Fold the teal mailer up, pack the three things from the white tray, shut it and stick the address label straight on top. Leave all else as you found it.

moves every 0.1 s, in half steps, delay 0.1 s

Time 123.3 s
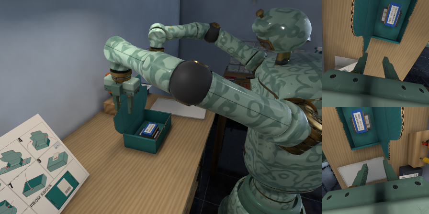C530 R489595473492600497406493532042e561542504 L465593405496600507594506467042e514542345

R464510509500504500500 L470508514499494502500
R432520517500506500500 L442518527499492502500
R441540509 L453540529500494500500
R471550494 L484550520
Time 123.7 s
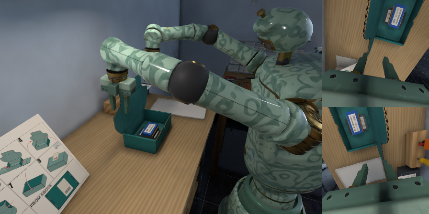C530 R480598475492600497406494535042e554547497 L458596409496600507595506471042e512547355

R495536491 L504538511
R502520494500500503460 L506520505500500503460
R501510498499500502460 L502508501502500501460
R500504500500500500467 L500502500500500500470
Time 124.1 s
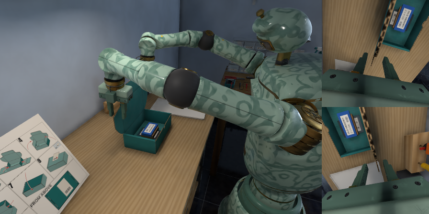C530 R479605474492600497406493535033e553550497 L457603411495600507596507472030e511550355

L500498500500500500500
hold
R503498500 L503498500
R504498498502504501500 L504498498500498500500
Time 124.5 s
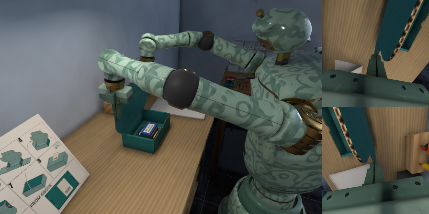C530 R479606474492600497406494535002e553550497 L457603411495600507596506471002e510550355

R508498496499514502500 L510498498502486501500
R514498493499528502500 L514500499503472500500
R517498488497548500500 L521500499504452498500
R521500484496566502500 L527500499504434498500
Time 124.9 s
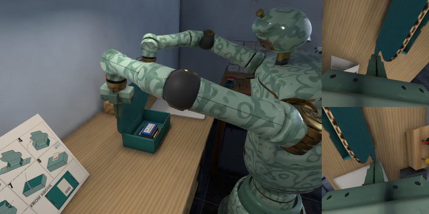C530 R481606473491600498413493548002e554549499 L459603410494600508599507485002e511549353

R522500479495574503500 L532500503506426499500
R523500478493578505500 L533502504510422500500
R522502474492578506500 L532502508512422502500
R519504474492578509500 L532504511513422503500
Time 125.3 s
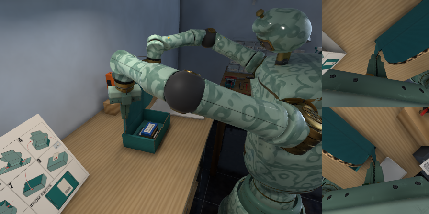C530 R485606469485599501456493590002e558547503 L465604411488599508589507545002e511548345

R517504473491578511500 L531506513516424505500
R517506473490576515500 L531506513516426508500
R517506470490576518500 L530508514520426511500e505494481
R517510473491572524500 L530512514524428515500
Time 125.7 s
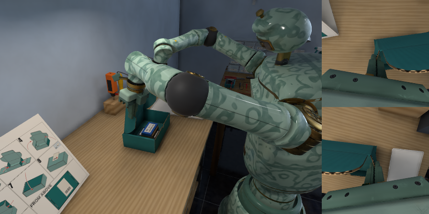C530 R488608464477597506504495600002e559547505 L471605413479597509557505582002e512547342

R523518475496554536500 L535520505527446527500
R532528480505536548500 L539530496525466542500
R538540485513518557500 L543542489525484554500
R539546488517508558500 L541548487523494557500
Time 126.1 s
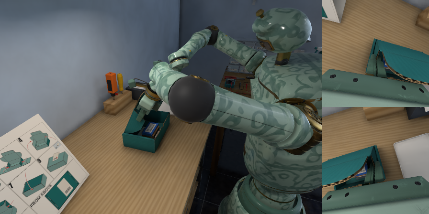C530 R493612459452586517538503592002e561546507 L477610414452586516526497597002e513547336

R526530490513502541500 L528534492517498540500
R511510496 L511512496
hold
L501500498498500499500
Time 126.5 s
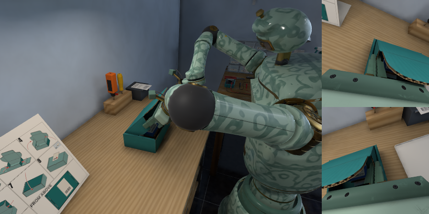C530 R498618458433571523538506592002e560545505 L482615412433571523526494596002e513549333

hold
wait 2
R500496500
hold
hold
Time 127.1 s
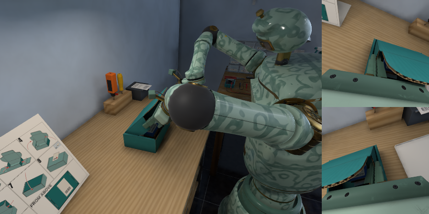C530 R498618458433571523538506593002e560545505 L482615412433571523526494596002e513549333

hold
R503498500500502500522
hold
hold
hold
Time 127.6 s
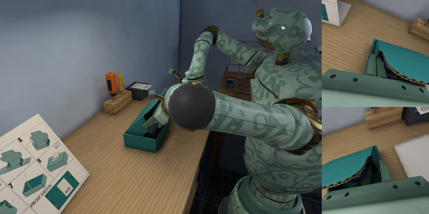C530 R498617458434571523538506592024e560545505 L482615412433571522526494596002e513549333

R510490500
R531470500499500502500e521474509
R543458501487498497518e539476532
R539460503468496489500
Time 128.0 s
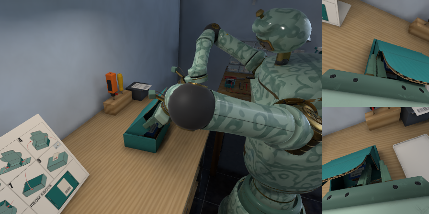C530 R502613458433571522538507592024e562543506 L482615412433571522526494596002e513549333

R525468507444494480500 L502500501
R511476509419492473500
R502480510402492469500
R498480509396492469500
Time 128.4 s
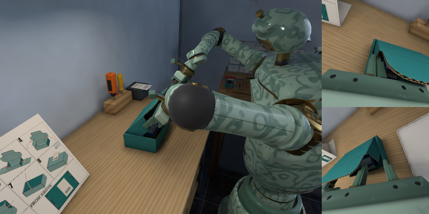C530 R506607459446583484539541583042e575550525 L482615412433571522526495596002e513549333

R497478510394492468500
R496478512394490468500
R496478512393492470500
R497478510393492470500
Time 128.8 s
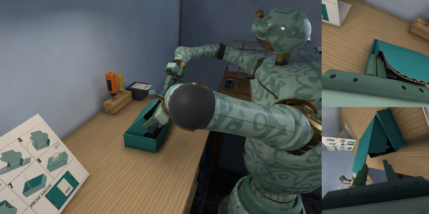C530 R506603461467559426551577539042e586573537 L482615412433571522526495596002e513549333

R497478510394492468500
R497480510394492468500
R497484510412494475500
R498492509450498488500
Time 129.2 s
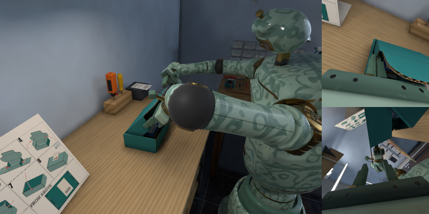C530 R505598463479494402570568481042e587599534 L482615412433571522526495596002e513549333

hold
hold
hold
hold
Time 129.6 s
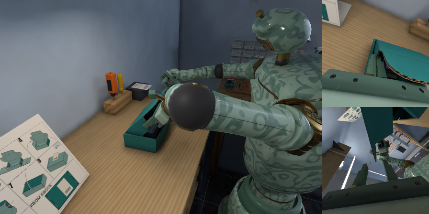C530 R505598464479487403571566476042e587602533 L482615412433571522526495596002e513549333

hold
R500502497
hold
hold
hold
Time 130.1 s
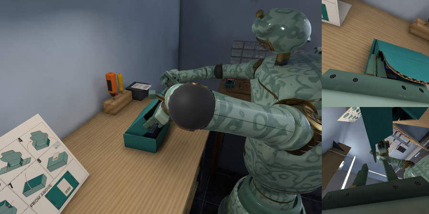C530 R505598463479487403571566476042e587602533 L482615412433571522526495596002e513549333

R496494476500498500492
R491492457
R489490450500498497500
R490492458500498497492
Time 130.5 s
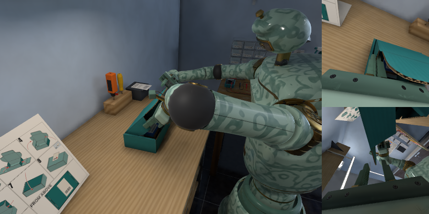C530 R503597456480487403572565476034e584603531 L482615412433571522526495596002e513549333

R494494472500498500500
R499498486500500500474
hold
R500500500500500500500
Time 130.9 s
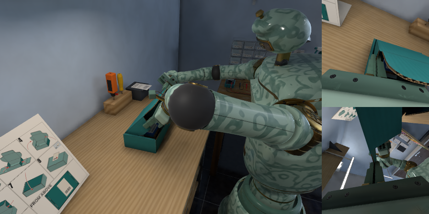C530 R503596453481487403572565477002e582603530 L482615412433571522526494596002e513549333

L500500500
L500500500502500501522
hold
hold
hold
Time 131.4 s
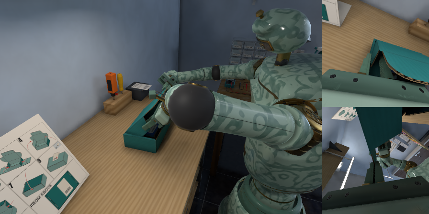C530 R502596453481487403572565477002e582603530 L482615412433570522526494596024e513550333

L504494498
L520476491500498500500
L533456475
L522452445500498500500e532472438
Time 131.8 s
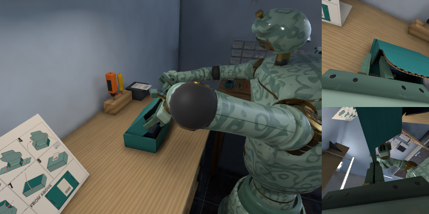C530 R502596453481487403572565477002e581603530 L486611410432570522525494597024e515547330

R501502498502500504500 L498458421495502496510e542484410
R509510495510500526500 L489456434474528484500
R518522494516500550500 L492450465450556472500
R521530494520500561500 L498446493441574468500
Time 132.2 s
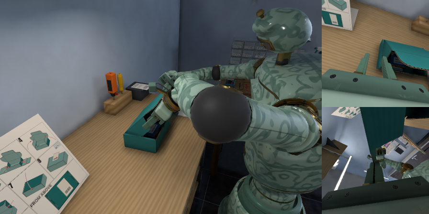C530 R504597452482488402563575480002e582603530 L485603398440577521537504593034e521544317

R519530495521500563500 L501450508443578466528
R515526494522500562500e506504502 L505464532451582468500
R511524496522500559500 L510478554458588466500
R510524498518500554500 L515492574465588464500
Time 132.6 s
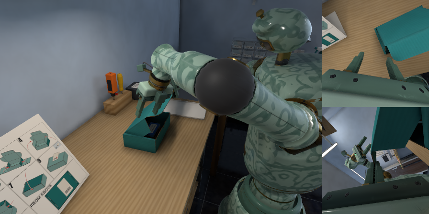C530 R508604451486496401520598493002e583606530 L486594404476596511589517543062e522534329

R508524499518500548500 L518504585471582463500
R506518499514500540500 L524520597479572462500
R503514500512500533500 L529534607485560462500
R503512500510500526500 L531546608489550463500
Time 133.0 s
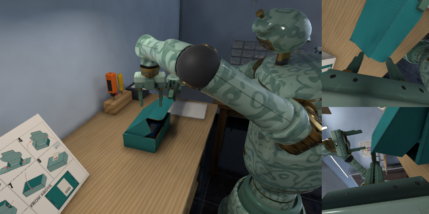C530 R509608450487502401490599503002e584608529 L491597424508600499599492490062e517538359

R503508500508500522500 L528552595494540467500
R501506498507500516500 L519552562498526480500
R500504500506500515500 L510548529501512496500
R500512500512500533500 L502534504504504511500
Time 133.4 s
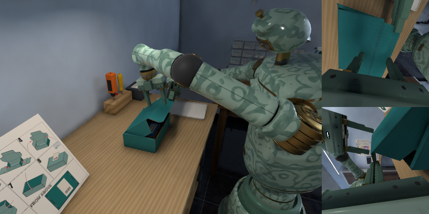C530 R509610451486504401477597507002e585608529 L496608438524597492592475471062e516548378

R497520500518500556500 L500520497508500519500
R493522502523500570500 L503512497506500521500
R490522502524500571500 L504510498506500518500
R487520503524500571500 L504510498506500515500
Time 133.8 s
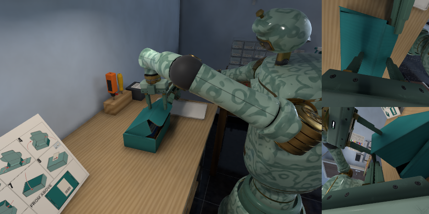C530 R507615451483511402438576520002e585611528 L496611438510599497595490470062e515546373

R489516504522500562500 L505508497505500509497
R497508500510500526500 L505506497502500504497
R507500498497500487500 L505506497
R515494494487500459500 L504504498498500496500
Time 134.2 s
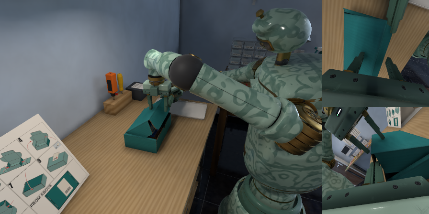C530 R506617451480513403424560524002e586612528 L496612438505600499595495470059e515545370

R518488494481500441500 L505504497496500492500
R518484494479500431500e501486508 L504500498496500489500
R515484494479500434500 L504498498498500490500
R508490496487500459500
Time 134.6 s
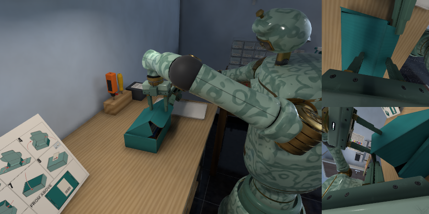C530 R510615450485508402453587515002e586611529 L497612438510599497595490470059e515546372

R504498498495500483500 L503498497500500497500
hold
hold
hold
hold
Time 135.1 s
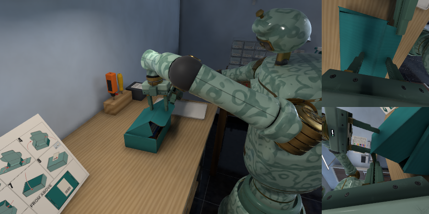C530 R510614450486506401464593511002e586610529 L497612438512599497594488470059e515547372

L500500497
L498500496
hold
hold
L500500500
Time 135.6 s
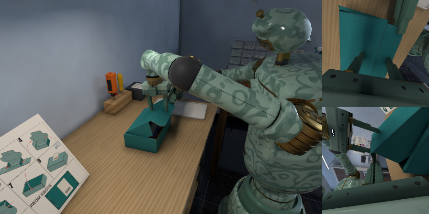C530 R511614450486506401464593511002e586610529 L497612437512599497595488470059e515547372

hold
R500500500501500496532 L500500500500500500503
R502498501498500490500 L500500500500500503500
R506494515496500489500 L503500500
R513494534496500492500 L503500500500500503500
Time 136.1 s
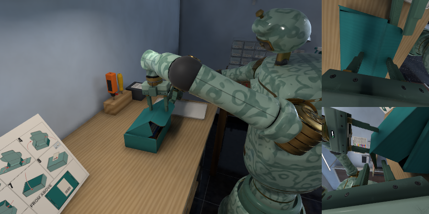C530 R511614451486506401469594510034e587610530 L497612437511599497595489470062e515547371

R505496553505504491500 L503500500500500503500
R484500564516512487500 L503502500502500504500
R448506563529520480536
R413516556545528470500 L501500498500500503500
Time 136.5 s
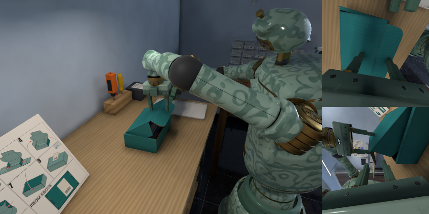C530 R509614462481514403477596518034e590606533 L497612437509600497595491470062e515546371

R388520548555534465500 L501500498500500503500
R380524539558536464500 L503502497
R385530520561532467514 L503502497502500504500
R396540495561524473500
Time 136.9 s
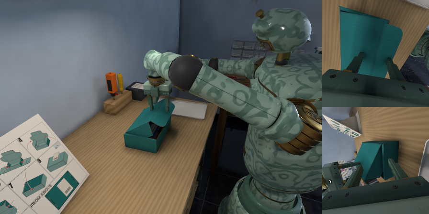C530 R486619471470554422507583555083e577592530 L498612437507600498595492470062e515546370

R410550468562516481500 L501500498
R426558445560506487500 L503500500500500503500
R447554439549500491500 L504500498502500504500
R469546446535498495500
